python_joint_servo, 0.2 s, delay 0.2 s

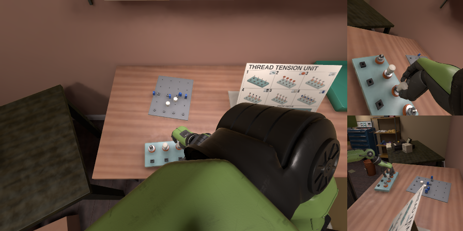R joints -41 15 129 -50 18, 259 -210 84, 0 0 -100, 100 -9 0, 20, tips 14 27 125, 24 62 125, 7 61 125, -10 43 56. Torso joints 849. Base. Head -40 62. Camera 99 -42 785, 36 -30 -88, -64 -77 0
arm.servo_j([-0.723, 0.255, 2.245, -0.881, 0.321])
arm.gripper.move(0.020)
arm.move_thumb(0.014, 0.027, 0.125)
arm.move_index(0.024, 0.062, 0.125)
arm.move_middle(0.007, 0.061, 0.125)
arm.move_ring(-0.010, 0.043, 0.056)
torso.move(0.849)
base.move(0.000, 0.000, 0.000)
head.move(-0.698, 1.082)

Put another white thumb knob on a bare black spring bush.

arm.servo_j([-0.723, 0.252, 2.240, -0.877, 0.319])
arm.gripper.move(0.028)
arm.move_thumb(0.014, 0.023, 0.124)
arm.move_index(0.024, 0.067, 0.125)
arm.move_middle(0.007, 0.067, 0.125)
arm.move_ring(-0.010, 0.042, 0.058)
head.move(-0.697, 1.082)
